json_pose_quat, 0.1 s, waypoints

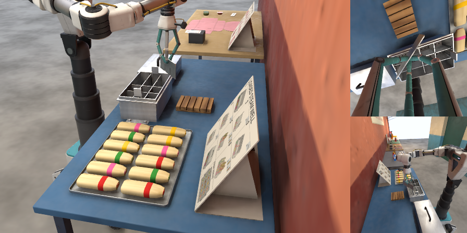R 498 -25 210, -3 -1 -100, -65 -76 2, 0, tips 0 -6 198, 4 4 198, -4 4 199. Base. Camera 1038 -1284 689, -33 81 -49, 93 37 -1
{"arm": {"position": [0.498, -0.025, 0.210], "rotation": [0.008, 0.938, -0.346, -0.011], "gripper": 0.000, "thumb": [0.000, -0.006, 0.198], "index": [0.004, 0.004, 0.198], "middle": [-0.004, 0.004, 0.199]}, "base": [0.000, 0.000, 0.000]}

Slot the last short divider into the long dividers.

{"arm": {"position": [0.468, -0.023, 0.217], "rotation": [0.009, 0.978, -0.207, -0.019], "gripper": 0.014, "thumb": [0.000, 0.009, 0.192], "index": [-0.013, -0.007, 0.190], "middle": [0.014, -0.008, 0.190]}}
